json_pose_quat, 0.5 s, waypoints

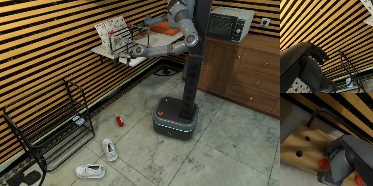R 598 -523 842, 0 0 -100, 82 -57 0, 46, tips 17 15 123, 26 78 125, 6 78 125, -15 78 121. L 398 418 955, 40 -1 -92, -92 1 -40, 60, tips 17 -9 124, 27 -85 125, 6 -85 125, -16 -85 121. Base. Camera -220 1557 1642, 31 -74 -60, -93 -37 -2
{"right": {"position": [0.598, -0.523, 0.842], "rotation": [0.001, -0.885, -0.466, 0.001], "gripper": 0.046, "thumb": [0.017, 0.015, 0.123], "index": [0.026, 0.078, 0.125], "middle": [0.006, 0.078, 0.125], "ring": [-0.015, 0.078, 0.121]}, "left": {"position": [0.398, 0.418, 0.955], "rotation": [0.141, -0.689, 0.695, -0.149], "gripper": 0.060, "thumb": [0.017, -0.009, 0.124], "index": [0.027, -0.085, 0.125], "middle": [0.006, -0.085, 0.125], "ring": [-0.016, -0.085, 0.121]}, "base": [0.000, 0.000, 0.000]}

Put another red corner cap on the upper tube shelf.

{"right": {"rotation": [0.000, -0.885, -0.466, 0.001], "gripper": 0.033, "thumb": [0.017, 0.024, 0.123], "index": [0.025, 0.070, 0.125], "middle": [0.006, 0.069, 0.125], "ring": [-0.015, 0.070, 0.121]}, "left": {"thumb": [0.017, -0.008, 0.124], "ring": [-0.016, -0.086, 0.121]}}
